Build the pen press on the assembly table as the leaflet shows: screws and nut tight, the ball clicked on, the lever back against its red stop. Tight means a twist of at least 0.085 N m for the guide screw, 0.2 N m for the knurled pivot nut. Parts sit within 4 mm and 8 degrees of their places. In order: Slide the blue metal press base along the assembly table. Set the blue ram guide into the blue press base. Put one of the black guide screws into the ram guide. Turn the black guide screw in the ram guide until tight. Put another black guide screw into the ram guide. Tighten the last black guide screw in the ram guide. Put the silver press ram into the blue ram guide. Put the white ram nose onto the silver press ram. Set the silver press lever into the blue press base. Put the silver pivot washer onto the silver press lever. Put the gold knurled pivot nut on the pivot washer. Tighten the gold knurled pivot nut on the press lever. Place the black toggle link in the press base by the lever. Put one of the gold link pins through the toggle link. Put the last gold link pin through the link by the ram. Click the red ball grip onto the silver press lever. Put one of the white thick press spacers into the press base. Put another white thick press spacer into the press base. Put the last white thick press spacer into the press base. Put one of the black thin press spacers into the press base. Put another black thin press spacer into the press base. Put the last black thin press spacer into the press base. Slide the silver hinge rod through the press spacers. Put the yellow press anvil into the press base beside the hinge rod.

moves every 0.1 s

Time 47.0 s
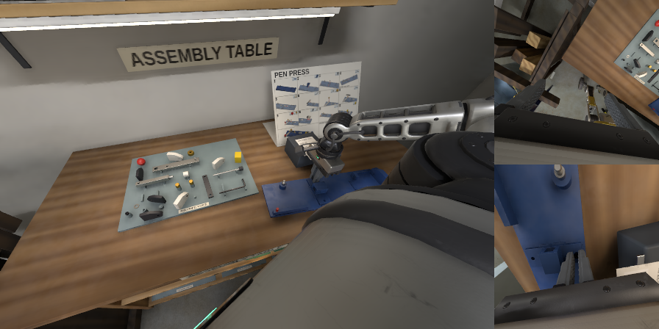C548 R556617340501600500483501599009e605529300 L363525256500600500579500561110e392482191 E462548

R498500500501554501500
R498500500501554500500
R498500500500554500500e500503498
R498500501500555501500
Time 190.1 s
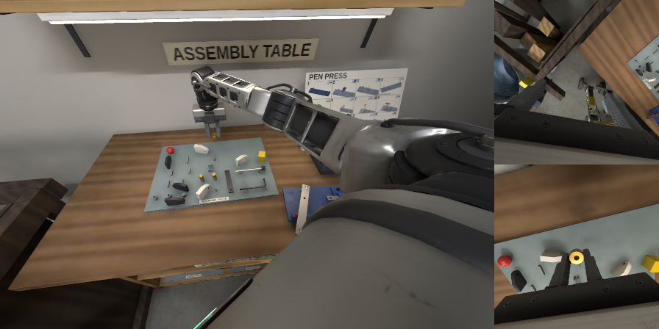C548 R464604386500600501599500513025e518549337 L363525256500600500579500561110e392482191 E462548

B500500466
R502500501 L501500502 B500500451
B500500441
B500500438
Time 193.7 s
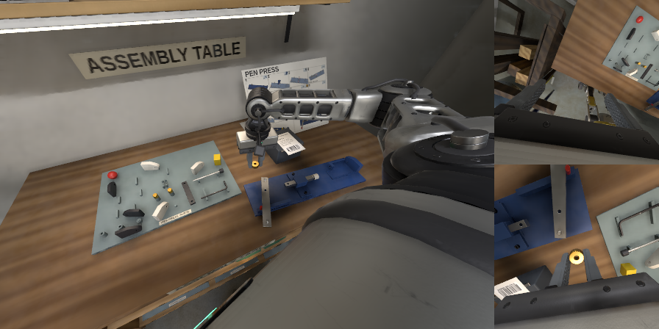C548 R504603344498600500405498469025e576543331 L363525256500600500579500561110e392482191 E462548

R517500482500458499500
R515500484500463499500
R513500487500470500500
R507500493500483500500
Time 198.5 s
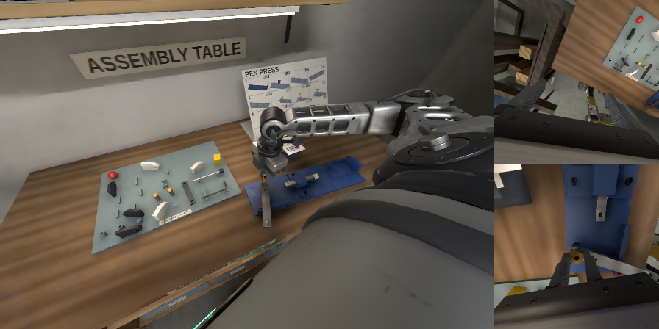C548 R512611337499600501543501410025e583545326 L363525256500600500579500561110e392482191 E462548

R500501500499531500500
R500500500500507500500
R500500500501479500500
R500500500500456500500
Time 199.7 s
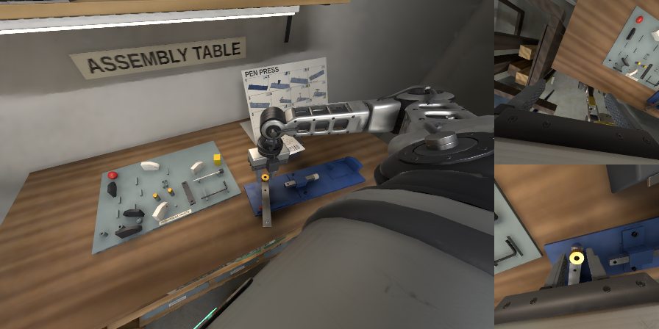C548 R512611337499600499592501538036e582544326 L363525256500600500579500561110e392482191 E462548

R500500500500446501500
R500499500500446500500
R500500500500446500500
R500500500500446500500
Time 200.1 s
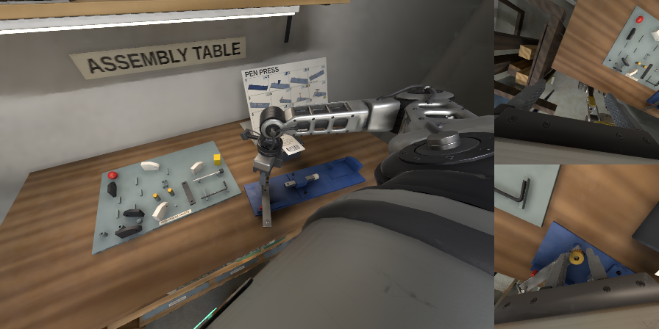C548 R512611337500600499534501594036e582544327 L363525256500600500579500561110e392482191 E462548

R500500500500445500500
R500500499500445501500
R500500500500446501500
R500500500500446500500
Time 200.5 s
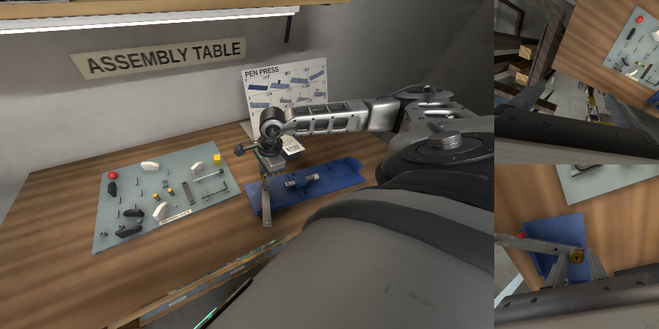C548 R512611336500600499454501589036e582543327 L363525256500600500579500561110e392482191 E462548

R500500500500445500500
R500500500500445501500
R500500500500446501500
R500500500501446500500
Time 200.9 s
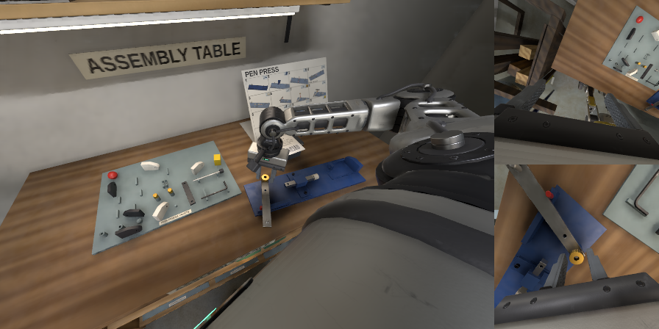C548 R512611336500600499403500525036e582543327 L363525256500600500579500561110e392482191 E462548

R500499500501446500500
R500499500500446500500e499495502
R501500501500445500500
R500500501500445500500
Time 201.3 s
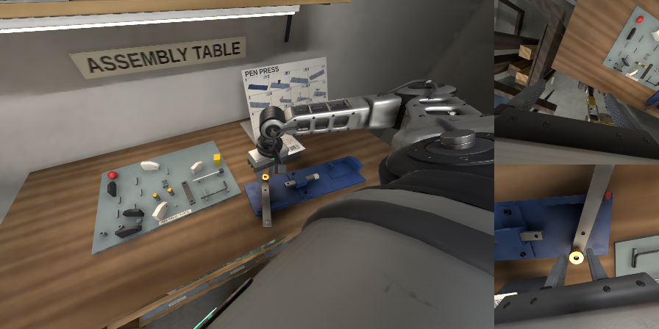C548 R512610337500600500416500445036e582541327 L363525256500600500579500561110e392482191 E462548

R500500500500446500500
R500500500500450500500
R500500500500469500500
R500500500500489500500
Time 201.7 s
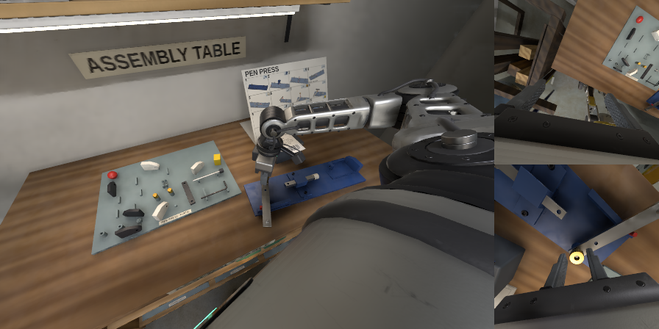C548 R512610337500600500469500405036e582541327 L363525256500600500579500561110e392482191 E462548

hold
hold
R500500500500500500464
hold
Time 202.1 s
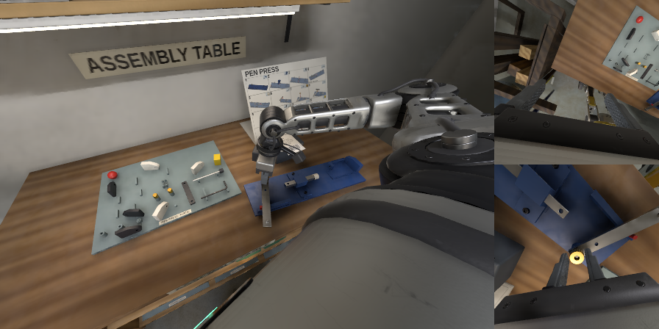C548 R512610337500600500471500404025e582541327 L363525256500600500579500561110e392482191 E462548

hold
hold
R500500500500504500500
R500500500500523500500
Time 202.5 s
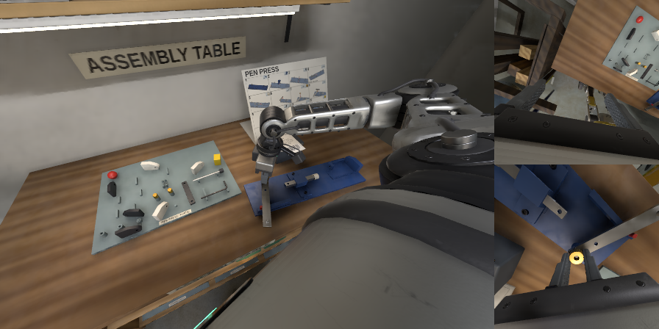C548 R512610337500600500464500407024e582541327 L363525256500600500579500561110e392482191 E462548

R500500500500544500500
R500500500500553500500
R500500500500554500500
R500500500500554500500
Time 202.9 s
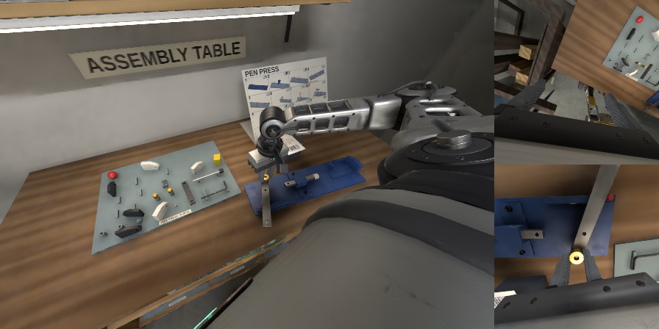C548 R512610337500600500409500460024e582542327 L363525256500600500579500561110e392482191 E462548

R500500500500555500500
R500500500500555500500
R500500500499554500500
R500500500499554500500e499497501
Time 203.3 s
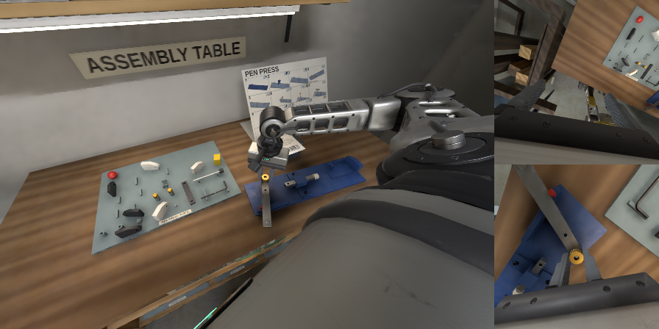C548 R512610337500600499409500540024e582543327 L363525256500600500579500561110e392482191 E462548

R500500500500555499500
R500500500500555499500
R500500500500555500500
R500500500499554500500
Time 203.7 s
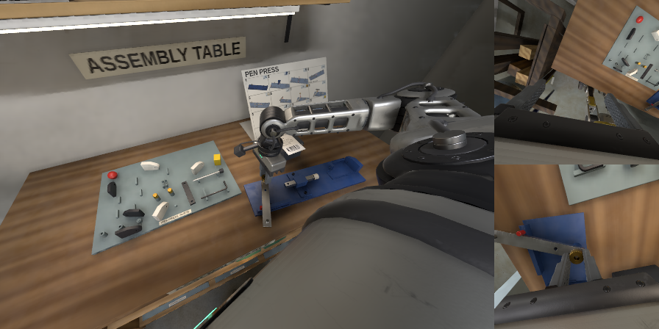C548 R512611337500600499469501595024e582543327 L363525256500600500579500561110e392482191 E462548

R500500500499554500500
R500500500500555499500
R500500500500555499500
R500500500499554500500
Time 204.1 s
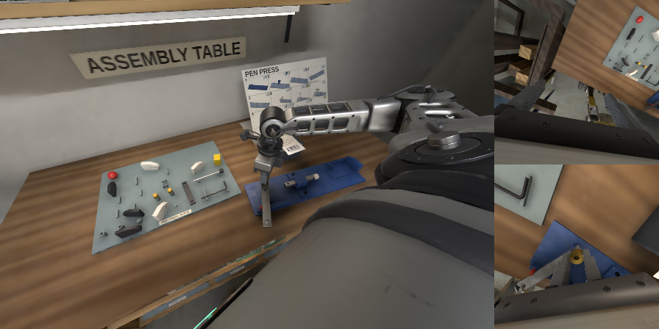C548 R512611337499600499549501587024e582543326 L363525256500600500579500561110e392482191 E462548

R500500500499554500500
R500500500500555500500
R500500500500555500500
R500500500499554500500
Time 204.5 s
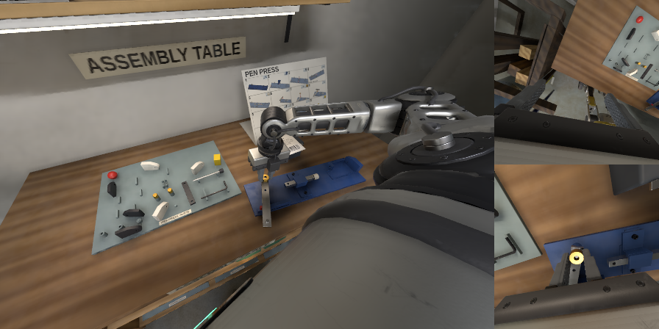C548 R512611337499600499598501522024e583544326 L363525256500600500579500561110e392482191 E462548

R500500500499554500500
R500500500500555500500
R500500500500555500500e498498501
R500500500500554500500
